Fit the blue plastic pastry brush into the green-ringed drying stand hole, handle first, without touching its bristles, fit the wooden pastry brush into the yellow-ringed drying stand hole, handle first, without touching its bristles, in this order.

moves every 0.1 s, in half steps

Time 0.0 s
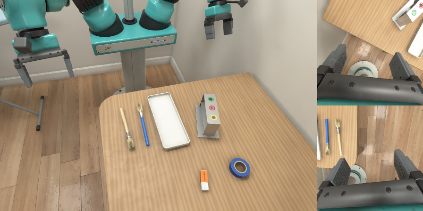C552 R431595341517590459413494452094 L568605424523584451417491445094

hold
R506502501504502499500
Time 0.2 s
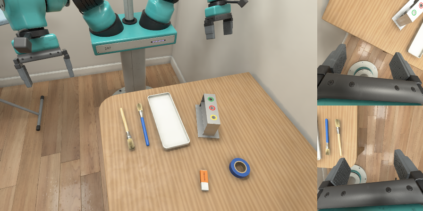C552 R431595341517590459413494452094 L568605424523584451417491445094

R513506505511504496500
R523512507516514491500
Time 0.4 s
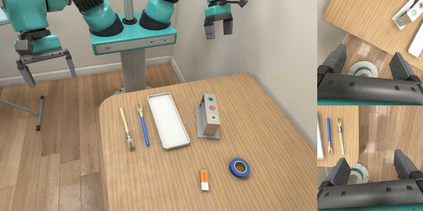C552 R433596342518591463411499454094 L568605424523584451417491445094

R531516509517526489500
R535518510515532489500
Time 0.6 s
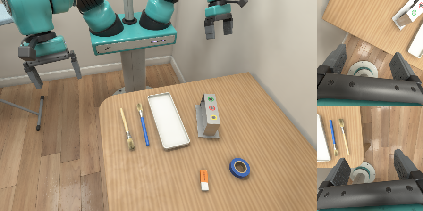C552 R437598343518593467407505464094 L568605424523584451417491445094

R537520510511534488500
R537520510510536490500
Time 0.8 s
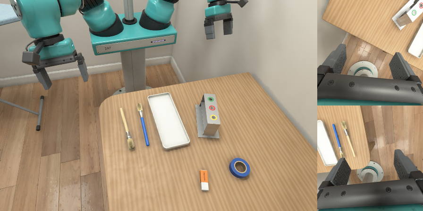C552 R441600344517593469403510478094 L568605424523584451417491445094

R537518510510536490500
R535518510509536490500
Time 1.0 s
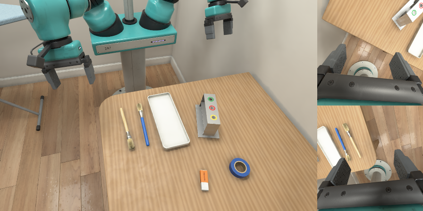C552 R445602345516594470401515492094 L568605424523584451417491445094

R535520510509536490500
R535520508507536489500
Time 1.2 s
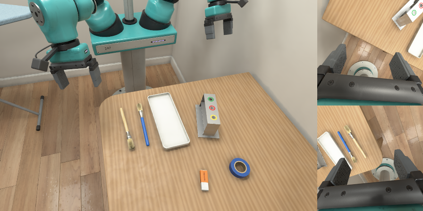C552 R449604346516594470402518506094 L568605424523584451417491445094

R533520508506536491500
R533520510508536492500
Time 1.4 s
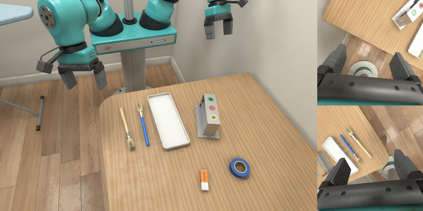C552 R452607347514595471404521521094 L568605424523584451417491445094

R533518508507536489500
R531516507507536489500
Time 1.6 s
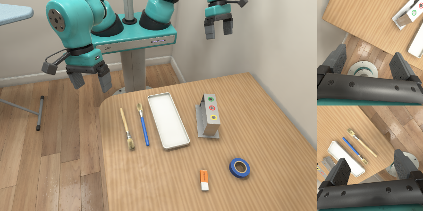C552 R456609348514595471409524534094 L568605424523584451417491445094

R531518507506538491500
R531518507506538491500
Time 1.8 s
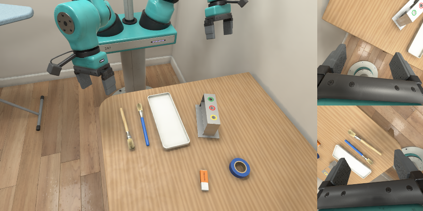C552 R459611349513595471416526548094 L568605424523584451417491445094

R529518507507536489500
R529520507505536489500
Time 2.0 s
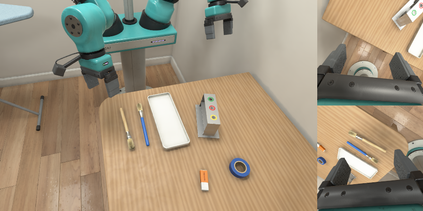C552 R463613350513595472425528560094 L568605424523584451417491445094

R529520507504538491500
R527518506506538491500
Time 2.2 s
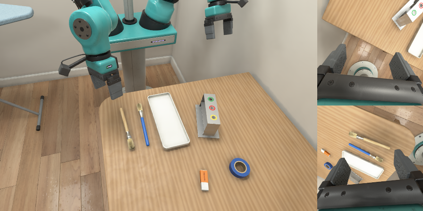C552 R466615350512595472435529571094 L568605424523584451417491445094

R527518506505536489500
R527516506505536489500
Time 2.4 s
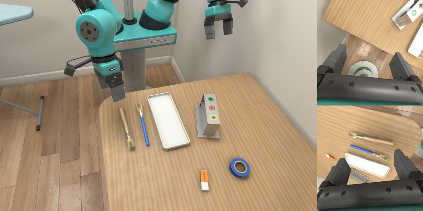C552 R469617351512595471447530579094 L568605424523584451417491445094

R526516504504536491500
R526518504504536491500
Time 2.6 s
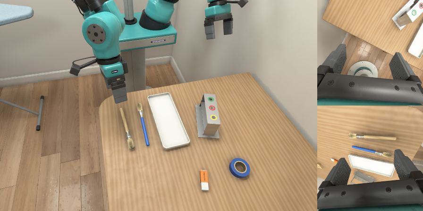C552 R472619352511595472460531586094 L568605424523584451417491445094

R524518503505538489500
R524516503505538489500
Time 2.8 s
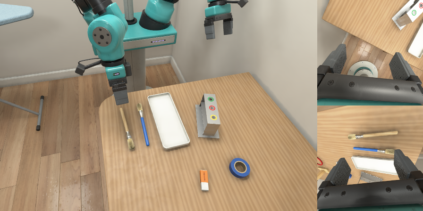C552 R474621352511595472474530592094 L568605424523584451417491445094

R524518503504536491500
R523518505502536490500
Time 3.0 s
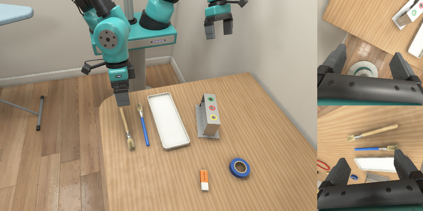C552 R477623352510595471488530595094 L568605424523584451417491445094

R522518503503536488500
R520516503503536488500
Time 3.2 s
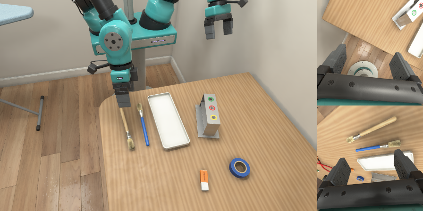C552 R480625353510595471503529596094 L568605424523584451417491445094

R518516502502538490500
R518518502504538491500
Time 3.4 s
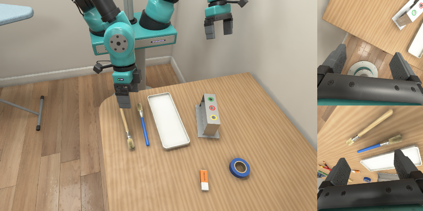C552 R481626353509595470518528594094 L568605424523584451417491445094

R518518502505536489488
R518516502503536488500
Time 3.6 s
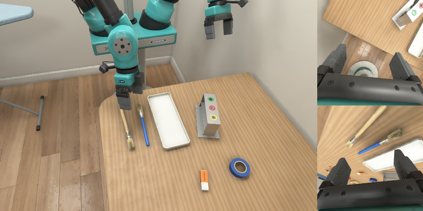C552 R483628353509595471533525591089 L568605424523584451417491445094

R518516500503536488476
R516518500503536488500
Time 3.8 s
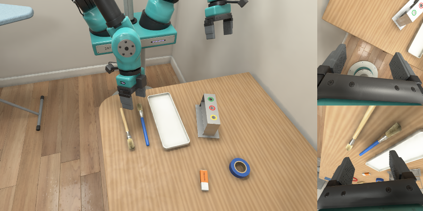C552 R486630353509595470546522586071 L568605424523584451417491445094

R514518501503536488482
R512518501503536488500
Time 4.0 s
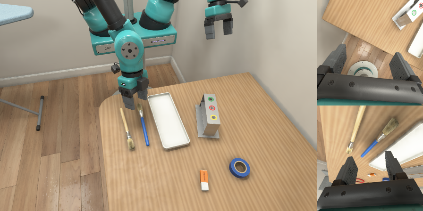C552 R487632353509595470559519579057 L568605424523584451417491445094

R513518499503536488485
R513516499503538488500
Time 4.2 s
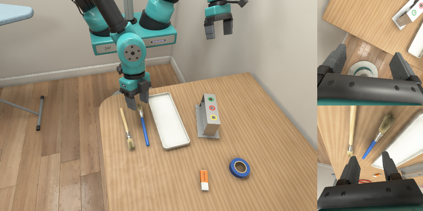C552 R488634353509595470570516570046 L568605424523584451417491445094

R511516498503538488500
R509518498501536488500
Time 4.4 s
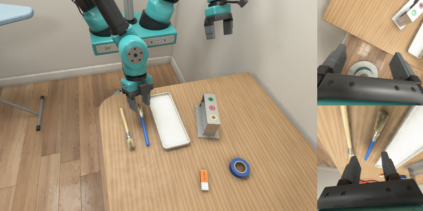C552 R490636353509595469580512559046 L568605424523584451417491445094

R507518497501536488500
R507516495503536488500
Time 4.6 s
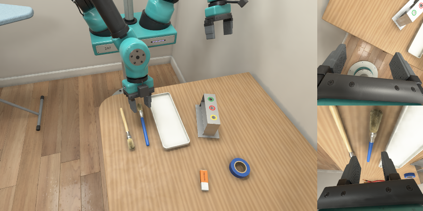C552 R490638353509594468588508547046 L568605424523584451417491445094

R505516495503536488500
R503514497502532490500
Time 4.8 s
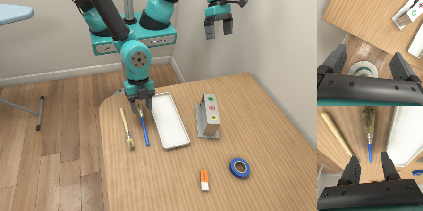C552 R491640352508594468594504535046 L568605424523584451417491445094

R503512497502528490500
R503508497501518494500
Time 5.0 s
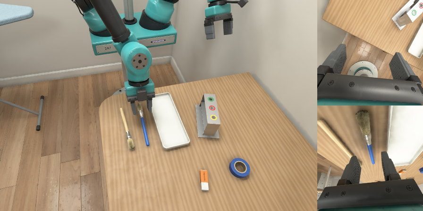C552 R491641352508594468597500526046 L568605424523584451417491445094

hold
hold
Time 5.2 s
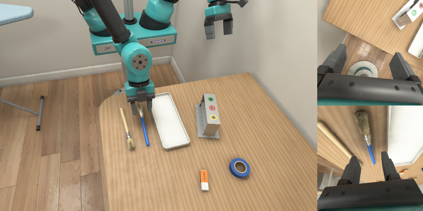C552 R491641352508594468597500524046 L568605424523584451417491445094

R500502500500500500491
R498516498
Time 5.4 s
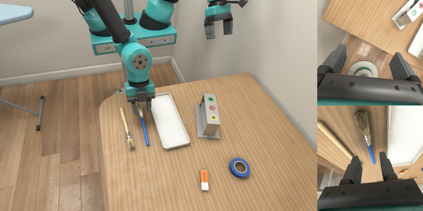C552 R491642352508594468597500524037 L568605424523584451417491445094

R498532491502500500488
R500540490
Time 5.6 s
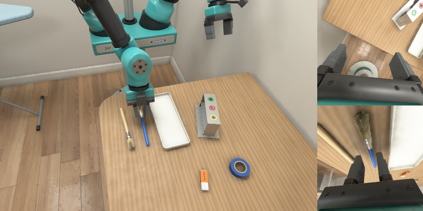C552 R491646351508595469597500524028 L568605424523584451417491445094

R503540488
R500534490
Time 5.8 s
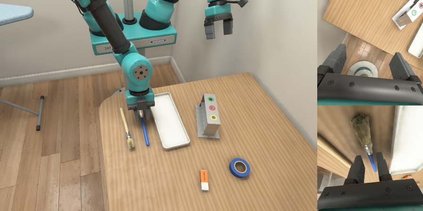C552 R491650349507595469597500524028 L568605424523584451417491445094

R502524492
R501514496
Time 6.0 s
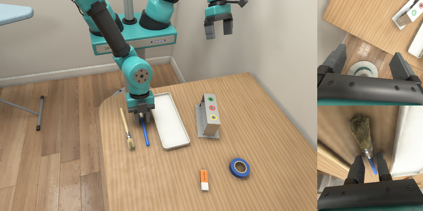C552 R492653349508595469597500524028 L568605424523584451417491445094

R500508498
hold
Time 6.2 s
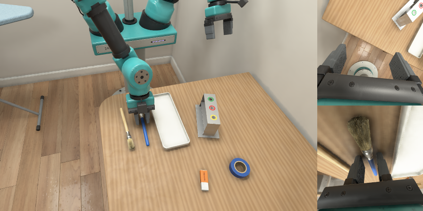C552 R492653349508595469597500524028 L568605424523584451417491445094

hold
R500500498500500498472
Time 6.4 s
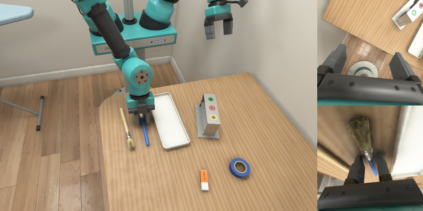C552 R492653349508595469597500524028 L568605424523584451417491445094

hold
hold
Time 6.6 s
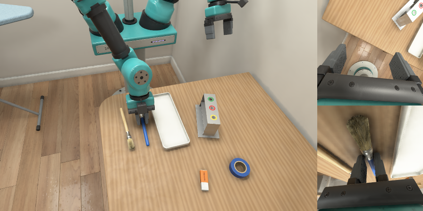C552 R492653348508595469597499524015 L568605424523584451417491445094

hold
hold
